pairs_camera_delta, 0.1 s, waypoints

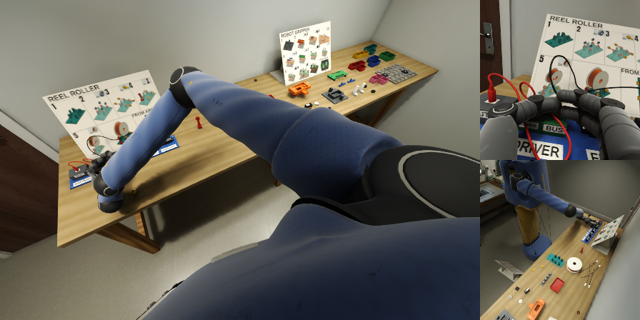R -611 -14 807, -52 -65 55, 85 -48 23, 0, tips 0 -12 159, 15 4 159, -15 12 161. Base. Camera 1560, 0 -57 -82

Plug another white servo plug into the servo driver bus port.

position x=+1 y=+2 z=+4 rotation rx=-0.2 ry=+0.6 rz=+0.4 grip=+1 thumb thumb_x=+0 thumb_y=+2 thumb_z=-1 index index_x=+0 index_y=+0 index_z=+0 middle middle_x=+0 middle_y=-3 middle_z=-2 | base forward=+0 left=+0 turn_left=-0.1
